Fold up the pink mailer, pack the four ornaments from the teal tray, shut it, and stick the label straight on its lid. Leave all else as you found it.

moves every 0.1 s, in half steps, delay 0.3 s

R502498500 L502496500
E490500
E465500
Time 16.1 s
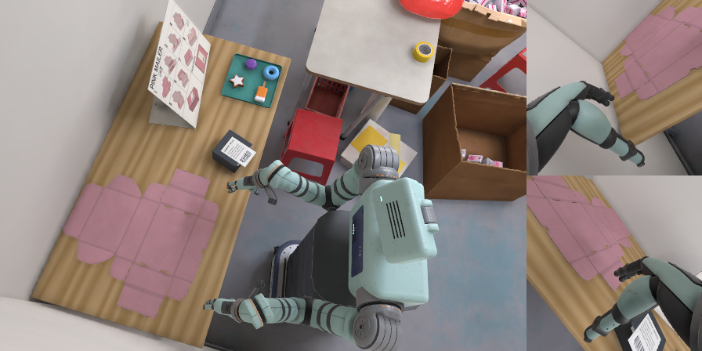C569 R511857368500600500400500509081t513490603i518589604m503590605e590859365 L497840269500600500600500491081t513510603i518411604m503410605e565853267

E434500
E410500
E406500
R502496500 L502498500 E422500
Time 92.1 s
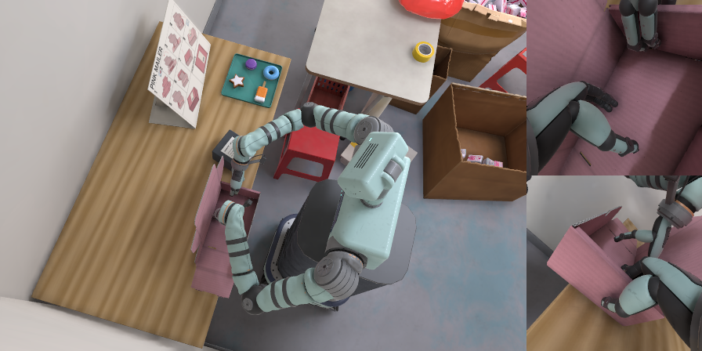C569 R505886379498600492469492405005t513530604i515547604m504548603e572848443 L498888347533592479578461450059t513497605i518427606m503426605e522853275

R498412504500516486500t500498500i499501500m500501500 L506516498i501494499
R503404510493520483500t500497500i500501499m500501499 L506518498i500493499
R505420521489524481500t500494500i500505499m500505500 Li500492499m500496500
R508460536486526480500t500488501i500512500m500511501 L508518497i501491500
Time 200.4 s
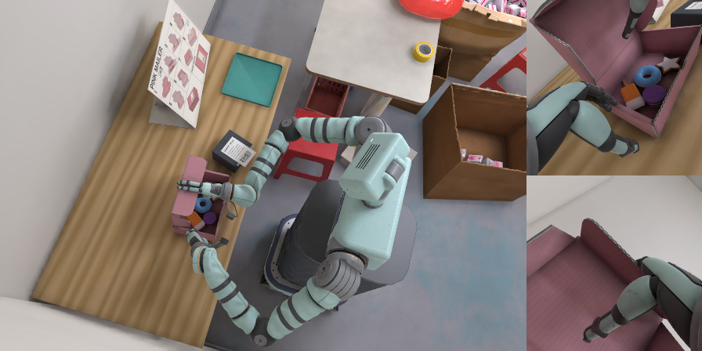C569 R466849364415551509449414505081t513489603i519595602m504593605e553840424 L476872328526595517577490437061t513497604i517424606m503425605e528846251

R565518491496500463500i498486504m499494501e521528495 L435498488516518516500
R562522490497500461500i498486504e522532489 L425504495518522519500
R559526490497502461500i499487503m500499500e520532483 L425512509515522521500i501500500
R551524493497502465500i499490502m500502500 L435520526512522524500
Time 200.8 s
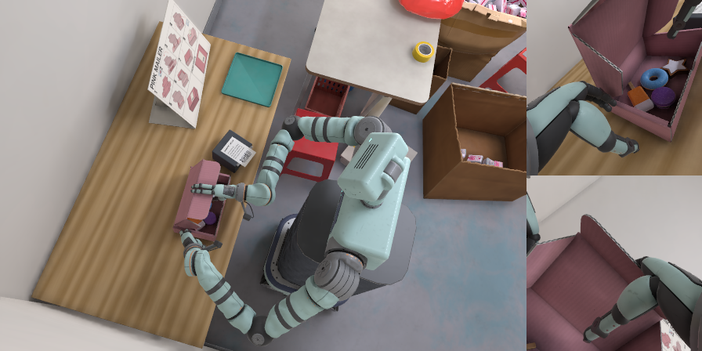C569 R480851362429570508431428507081t513489603i519592603m504590605e557845426 L467870326522595521572498431061t513497604i516424606m503425605e526846254

R540516494496500471500i499491502 L450526540512520524500
R533522494497500475500i499492502m500502500 L473528549511516522500
R530538491498500480500i500494501 L499526550507510517500
R525544490498500484500i500497500 L516522540505504511500
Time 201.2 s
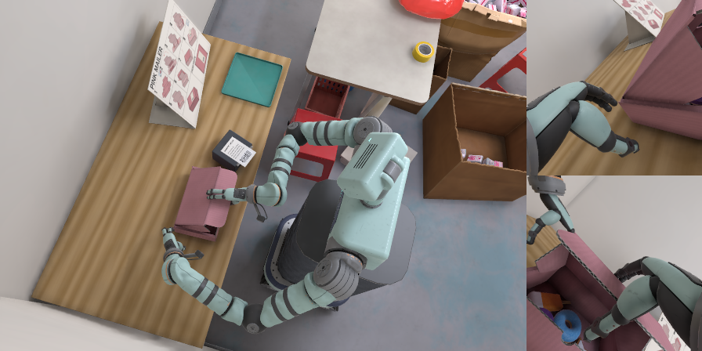C569 R492857359450586506414449509081t513489603i517580606m503588605e562852422 L451874330512595529558517420061t513497604i518424606m503425605e521848266

R515544494500500490500i501499499e507508500 L525512521
R498530501500500497500i501501499e499494508 L523504508
R476508507501500504500i501502500e489484513
R464494511500500510500i501503500e482478513 L504498502
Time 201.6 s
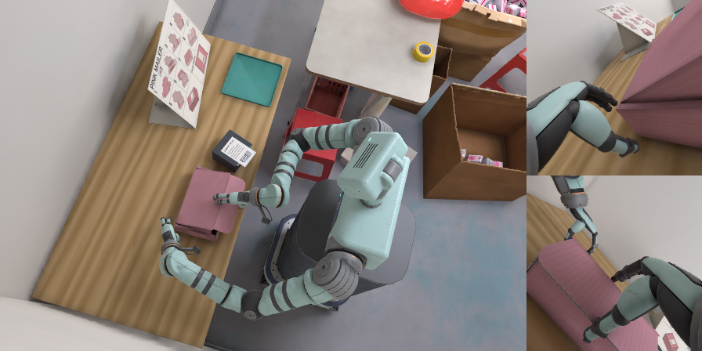C569 R498866357462592504408462510081t513489603i516576607m503589605e565856420 L450880339505594534550527418061t513497604i518424606m503425605e523852271

R464490511500500514500t500502501
R465488510500500514500i500502500
R467486509500500514500t500504502i500508499 Li500501500
R477490506501500512500t500506502i500509498
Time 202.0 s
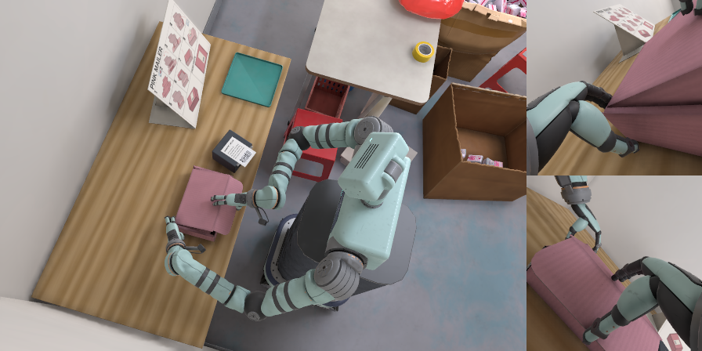C569 R492868359458591505410458510081t513487602i518579606m503589605e562852422 L452881339505594534550527418061t513497604i518424605m503425605e524853271

R491494504
Rt500508503i500504499 Li501502500
Li502502500
Rt501508503
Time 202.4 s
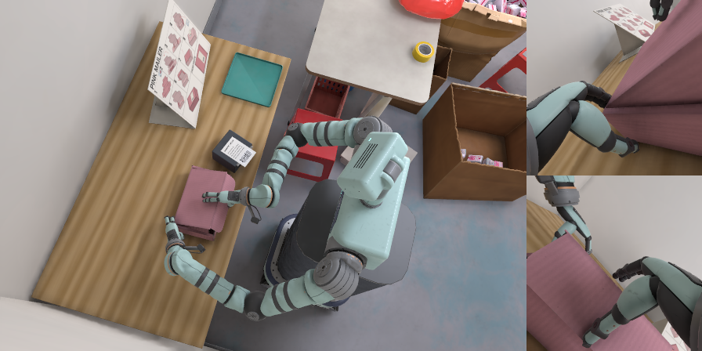C569 R486866360451587506414450509081t512486602i518587605m503589605e560850423 L452881339505594534551527418061t513497604i517423605m503425605e524853271

Li502502500
Rt502506502
Rt503506502
Li502502500
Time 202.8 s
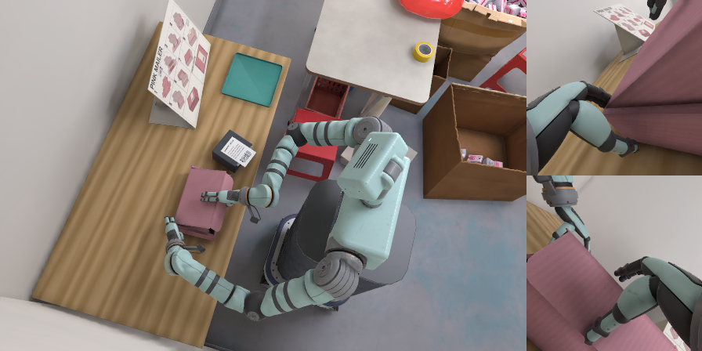C569 R486866360451587506414450509081t511489603i518589604m503589605e560850423 L452881339505594534551527418061t513497604i517424605m503425605e524853271

Rt503504502i500498501m500498500
R497496502500500503500t501501500i500493501m500493500
R488494504501500504500i500488501m500488500
R485494506t501508503i500498501m500499501
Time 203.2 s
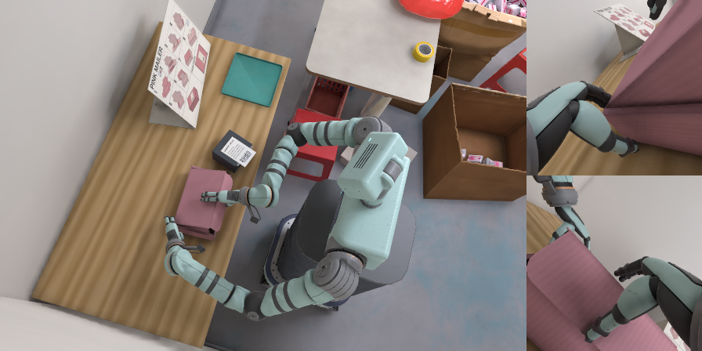C569 R486866360451587506414450509081t512490603i518589604m503589605e560850423 L452881339505594534551527418061t513497604i517424605m503425605e524853271

R485494506t501512504i500502500 Li501502501
R485494506m500505500e488484504
R486496505
R491498504499500498500
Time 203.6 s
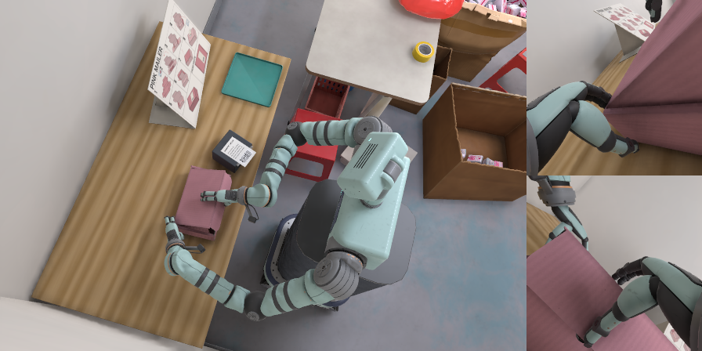C569 R483865361449586506414449509081t511487602i518582606m503582606e559848423 L452881339505594534551527418060t513497604i518425605m503425605e524853271

R494498502t502508502i500501500m500498500
R498498501499500498500i500501500
R500500500500500497500
R500500500500500497500
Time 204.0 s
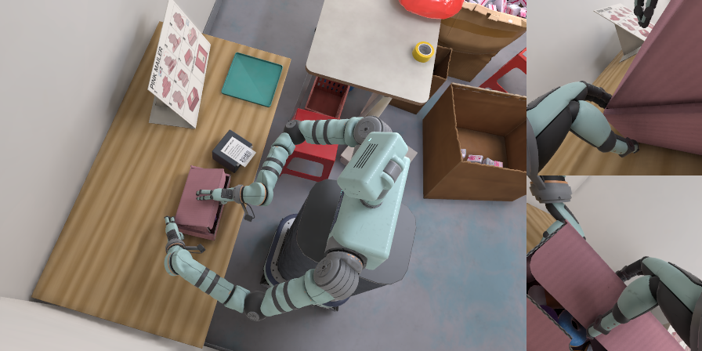C569 R480865362450587506414450509077t511494604i518581607m503586606e557846423 L452880339505594534551527418060t513497604i518424606m503425605e524853271

hold
hold
hold
hold
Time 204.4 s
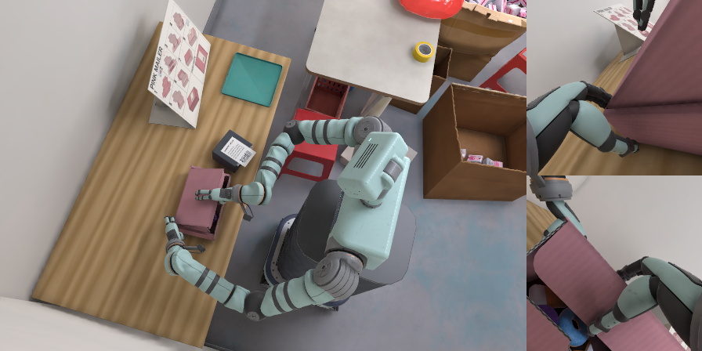C569 R480865362452588506413452509074t511496605i518582607m503584606e557846423 L452880339505594534551527418060t513497604i518424606m503425605e524853271

hold
hold
Li501502499
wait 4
Li501501501
hold
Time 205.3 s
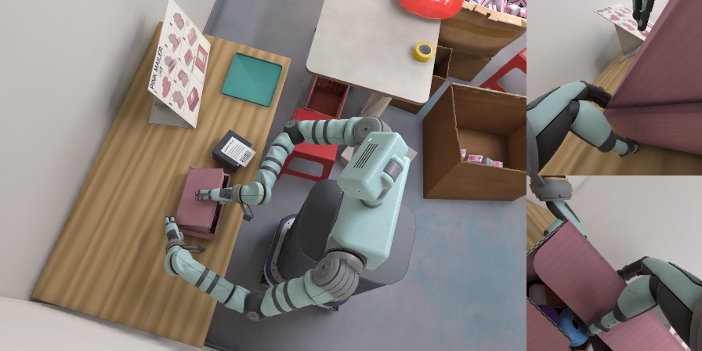C569 R480865362452588506413452509074t511496605i518582607m503584606e557846423 L452881339505594534551527418060t513497604i518424605m503425605e524853271

Li501501501
hold
Li501501500
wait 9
R501500502498500494500
R498504501497500485500
R497510502497500482500
R498512501497500482500t501504501
R500512500498500484500
R502510499498500484500
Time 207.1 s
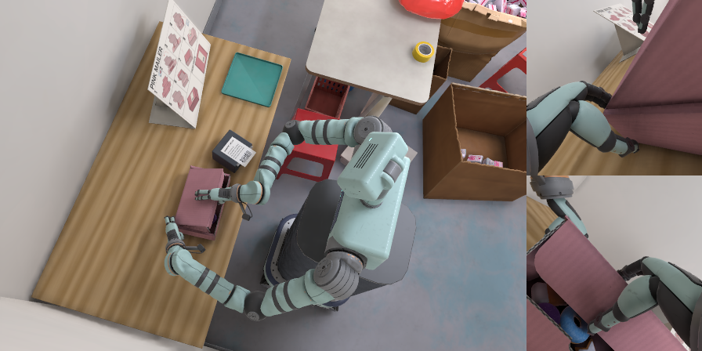C569 R479866362458591505410458509073t512497605i518582607m503584606e556845422 L452881339505594534551527418060t513497604i518424605m503425605e524853271

R503508500498500487500
R506506501500500490500i500497501 Li501501501
hold
R501504502499500496500m500498500
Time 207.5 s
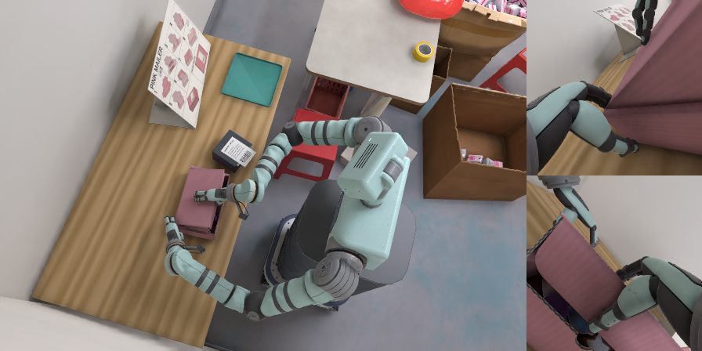C569 R479869361470595503405470510075t512497605i517584606m503584606e555845420 L452881339505594534551527418060t513497604i518424605m503425605e524853271

hold
R501502502
Rt499503501m500499500 Li501502500
R506504501499500496500t500501500i500499500
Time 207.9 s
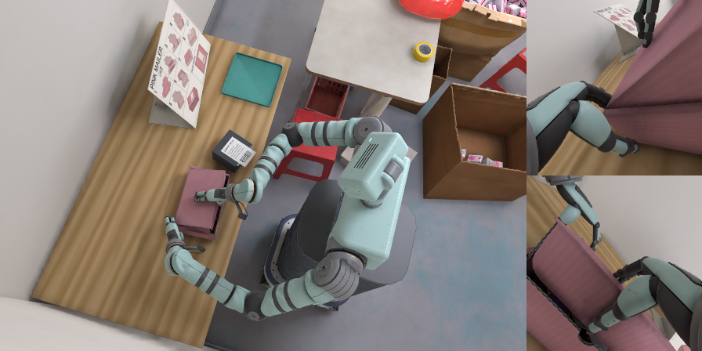C569 R480870361473596503404472510076t513496605i517585606m503585605e555845420 L452880339505594534551527418061t513497604i518424606m503425605e524853271

R511506502500500493500t501500500i500501500m500501500e498498501
R514506502499500488500t500501500i500501500m500501500e498496501
R514504500498500484500t500500501m500501500e498498497
R513504501498500484500t499499499m500501500 Li500502499
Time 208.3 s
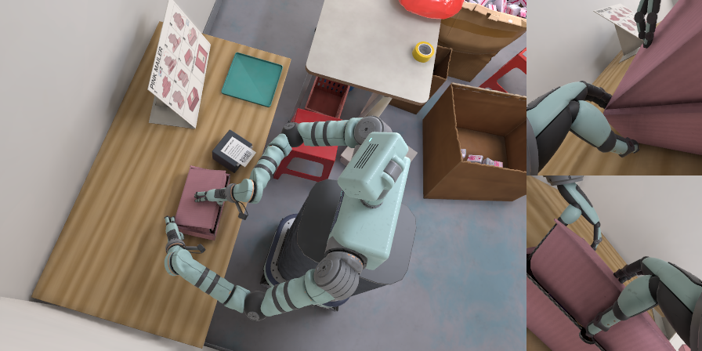C569 R481870361474597503404474510080t513494604i517586605m503587605e555845420 L452881339505594534551527418061t513497604i518424606m503425605e524853271

R512504499498500487500t500498500m500500501 Li500501499
R510506500499500488500 Li499499499
R509508499497500490500i500497501 Li499498500
R507510500500500493500
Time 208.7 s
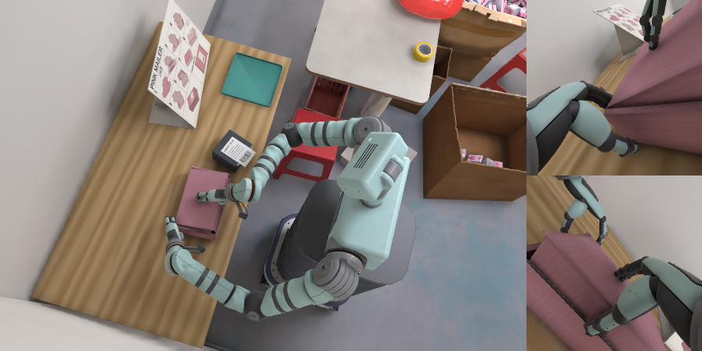C569 R483871361484599502402484510081t513494604i517589604m503590605e555845419 L452881339505594534550527418060t513497604i518426605m503425605e524853271

R506510501499500496500i500497501m500496501
R503510500i500497501
R503510500m500495501
R506508501
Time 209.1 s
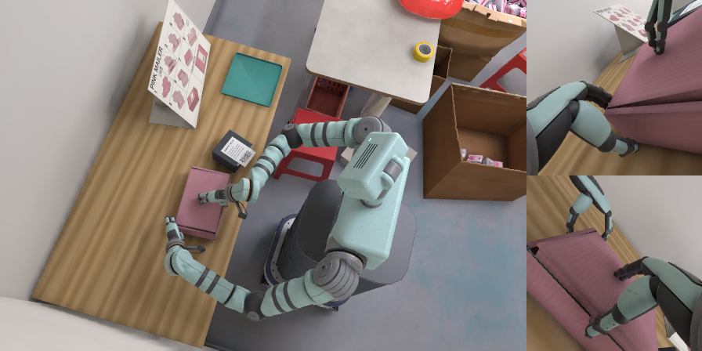C569 R484873361489599502401488510081t513493604i517587605m503591605e555845419 L452881339505594534550527418061t513497604i518424605m503425605e524853271

R504504502m501495501
Rm501494501
R503504500500500497500m501493501
hold
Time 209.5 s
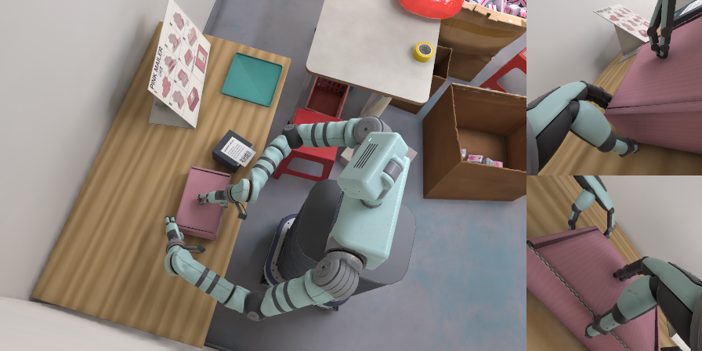C569 R484875361488599501401488510081t513493604i517586605m503591605e555846419 L452881339505594534550527418061t513497604i518424605m503425605e524853271

hold
R508480501t500506500i500497500m501492500 L490482493t499494500i500506500m500505500
R515458504499500498500t500511500i500491500m501488500 L479464481t499488500i500512500m500511500
R531454522502508506500t500512500i500490500m500488500e508502519 L483442473t500495500i500503500m500501500
R547462545505516514500t500511500i501491499m500488500 L493428473498502501500t501485499i500509500m501504500
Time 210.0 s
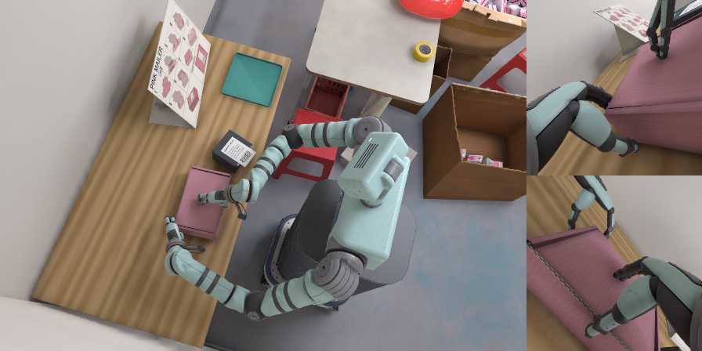C569 R484874361489599502401489511081t513493604i517585605m503589605e555845418 L452880339505594534550527418060t513497604i518424605m503425605e523852271

R560472563508520519500t499512500i501490500m500488501 L509432496488508504500t500498500i500503500m500503500
R565482571508524521500t500507500i500489500m500488500 L522446524479514505500t500496500i500505500
R566488576508526521500t500505500i500495500m500495500e558538537 L527454542476518507500m500505500
R564490577511526522500t500504500i500495500m500495500e561534538 L530458550473518507500t500491499i500506499m500502500
